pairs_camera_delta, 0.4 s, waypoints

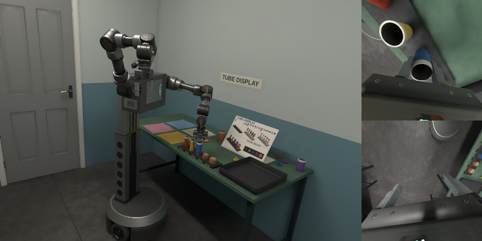R -199 -151 1333, -7 95 30, 46 -23 86, 110. L 144 197 1927, -7 95 29, 98 12 -14, 44. Base. Camera 1636, 7 -95 -30

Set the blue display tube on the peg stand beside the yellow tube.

R: position x=+0 y=+0 z=+0 | L: position x=+0 y=+11 z=+3 rotation rx=+0.0 ry=+0.0 rz=+0.0 grip=-5 | base forward=+0 left=+0 turn_left=+0.0
